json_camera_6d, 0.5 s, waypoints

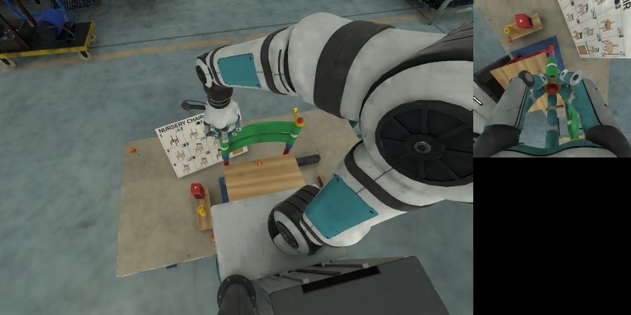R -45 -81 671, 0 46 89, 87 -44 23, 26, tips 0 -19 147, 19 -6 147, 13 18 147, -13 18 147, -19 -6 146. Base. Head -12 62. Camera 1033, 0 -47 -88
{"arm": {"position": [-0.045, -0.081, 0.671], "rotation": [-0.499, -0.767, 0.403, 0.867, -0.443, 0.229], "gripper": 0.026, "thumb": [0.000, -0.019, 0.147], "index": [0.019, -0.006, 0.147], "middle": [0.013, 0.018, 0.147], "ring": [-0.013, 0.018, 0.147], "little": [-0.019, -0.006, 0.146]}, "base": [0.000, 0.000, 0.000], "head": [-0.210, 1.082]}

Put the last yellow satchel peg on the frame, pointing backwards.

{"arm": {"position": [-0.045, -0.079, 0.676], "rotation": [-0.503, -0.765, 0.403, 0.864, -0.446, 0.233], "gripper": 0.011, "thumb": [0.000, -0.008, 0.143], "index": [0.006, 0.000, 0.140], "middle": [0.005, 0.006, 0.140], "ring": [-0.003, 0.007, 0.140], "little": [-0.009, -0.003, 0.141]}, "base": [0.000, 0.000, 0.000], "head": [-0.208, 1.082]}
